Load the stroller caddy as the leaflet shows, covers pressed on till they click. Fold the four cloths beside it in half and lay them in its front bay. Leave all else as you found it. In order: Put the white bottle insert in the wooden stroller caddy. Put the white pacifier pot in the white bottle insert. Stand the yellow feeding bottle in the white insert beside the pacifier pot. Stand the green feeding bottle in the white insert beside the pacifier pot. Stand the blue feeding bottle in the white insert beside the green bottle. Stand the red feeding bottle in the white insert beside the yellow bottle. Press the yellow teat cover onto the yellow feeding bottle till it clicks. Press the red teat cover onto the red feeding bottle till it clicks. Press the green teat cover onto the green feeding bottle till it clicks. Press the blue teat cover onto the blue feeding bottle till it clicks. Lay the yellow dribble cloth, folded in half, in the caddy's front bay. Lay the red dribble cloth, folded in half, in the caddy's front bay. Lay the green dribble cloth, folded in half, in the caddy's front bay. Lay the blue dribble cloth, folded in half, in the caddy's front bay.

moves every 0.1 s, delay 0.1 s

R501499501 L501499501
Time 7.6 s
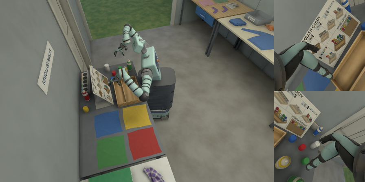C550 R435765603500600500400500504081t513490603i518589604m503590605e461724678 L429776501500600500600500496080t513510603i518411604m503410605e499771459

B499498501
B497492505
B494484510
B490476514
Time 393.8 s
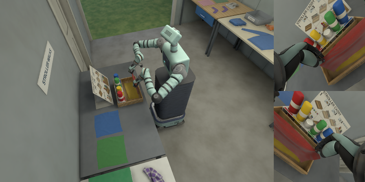C550 R470793558500600500403500476000t513540601i517545604m504545604e486758639 L481795511500600500597500524000t514465603i519453605m504455604e527763447

R505512503 L506512503
R505511503 L505511503
R502510502 L502510502
R498509501 L499509500
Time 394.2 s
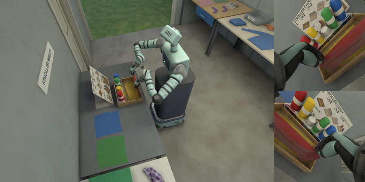C550 R471798559500600500403500476000t513540601i517545604m504545604e487761640 L483799511500600500597500524000t514465603i519453605m504455604e528766447

R496508500 L497508500
R496508500 L496508500
R494509500 L494508499
R491510499 L492509499
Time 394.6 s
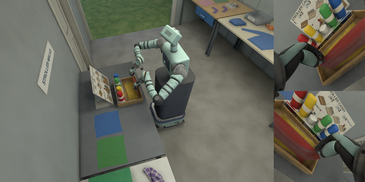C550 R469803558501600500403501476000t513540601i517545604m504545604e488764640 L481804511500600500597500524000t514465603i519453605m504455604e530769448

R490510498 L490509499
R490509498 L490509498
R490509499 L491510498
R491509499 L491509498
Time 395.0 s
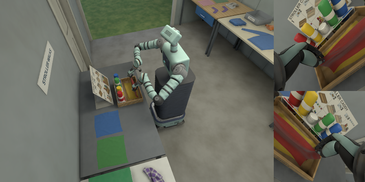C550 R465807557501600500403501476000t513540601i517545604m504545604e488766639 L476809510500600500597500524000t514465603i519453605m504455604e530771448

R495506500 L495505500
L499500501
hold
hold
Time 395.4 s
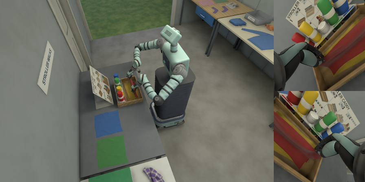C550 R462809557500600500403500476000t513540601i517545604m504545604e489768638 L474811509500600500597500524000t514465603i519453605m504455604e530772449

L501499501
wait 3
R500499502 L501499502
hold
L500499502
hold
hold
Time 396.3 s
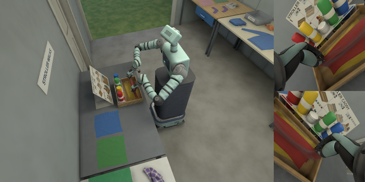C550 R462809557500600500403500476000t513540601i517545604m504545604e489768638 L474811509500600500597500524000t514465603i519453605m504455604e530772449

hold
R496505500 L496504499
R490510499 L491509498500499500500
R488511498500499501500 L489510497
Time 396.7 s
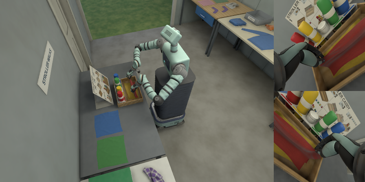C550 R460812556500600500403501476000t513540601i517545604m504545604e489769638 L472813509500600500597500524000t514465603i519453605m504455604e530773450

R489511497 L489510497
R489511498499500500500m500496498 L489510498
R489511498 L489510497
R489511498 L490510497
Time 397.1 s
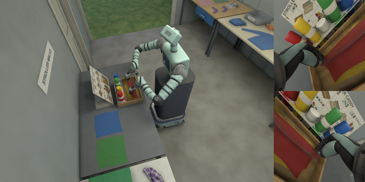C550 R455817555500600500403500476000t513541601i517545604m504545604e489771636 L467818507500600500597500525000t514465603i519453605m504455604e530774451

R490510498 L490509498
R490510498 L489509498
R490510498 L490509498
R490510498 L490509498
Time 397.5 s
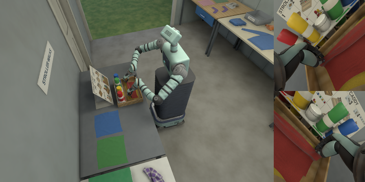C550 R450822553500600500403500476000t512541601i517545604m504545604e489773633 L461823506500600500597500525000t514465603i519453605m504455604e529776453

R490509499 L491508498
R494505500 L495504499
hold
R501499501
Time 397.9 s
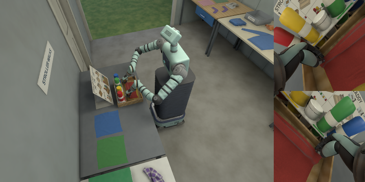C550 R447825553500600500403500476000t512541601i517545604m504545604e489774632 L459825505500600500597500525000t514465603i519453605m504455604e529776454

L501499502
hold
hold
R500498501500500502500m500496499 L499498501500500502500
R499498500499500503500t502504498i500494497m500500499 L499497500499500503500t500491496i498507497m500500499
